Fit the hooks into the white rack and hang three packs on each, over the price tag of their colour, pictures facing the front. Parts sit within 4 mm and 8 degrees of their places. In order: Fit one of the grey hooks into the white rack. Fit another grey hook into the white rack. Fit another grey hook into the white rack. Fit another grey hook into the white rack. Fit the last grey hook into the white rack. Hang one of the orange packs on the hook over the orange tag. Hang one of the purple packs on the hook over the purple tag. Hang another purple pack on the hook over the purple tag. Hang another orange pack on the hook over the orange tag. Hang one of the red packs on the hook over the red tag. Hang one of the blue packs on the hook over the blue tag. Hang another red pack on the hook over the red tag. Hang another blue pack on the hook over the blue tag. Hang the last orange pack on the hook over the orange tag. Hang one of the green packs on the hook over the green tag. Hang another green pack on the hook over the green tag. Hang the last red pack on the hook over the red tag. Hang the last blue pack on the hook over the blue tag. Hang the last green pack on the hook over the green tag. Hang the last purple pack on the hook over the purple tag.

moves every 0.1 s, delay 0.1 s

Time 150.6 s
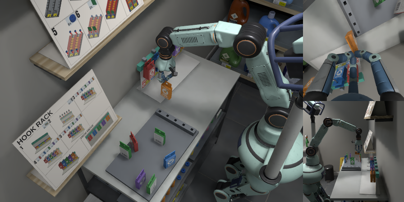C552 R516773506500600497400500493000t500495644i507506645m494502644e587683467

R528502555500464500500
R528502555500465499500
R528501555501465499500
R528501555501464500500
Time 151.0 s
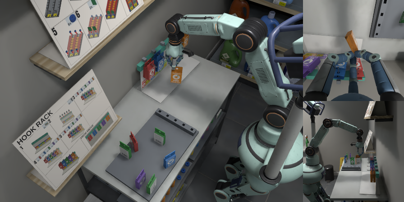C552 R528774530503600497418500443000t500495644i507506645m494502644e590686477

R528501554500464500500
R529502554500464499500
R527501553501465500500
R525501549501468500500
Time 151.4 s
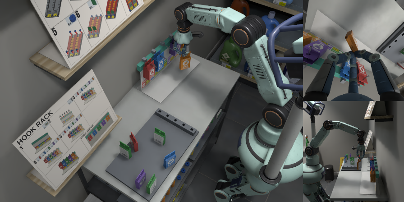C552 R541775553504600498458500409000t500495644i507506645m494502644e592691489

R523501543501472500500
R519501535501477499500
R514500527501482500500
R507500515501490500500
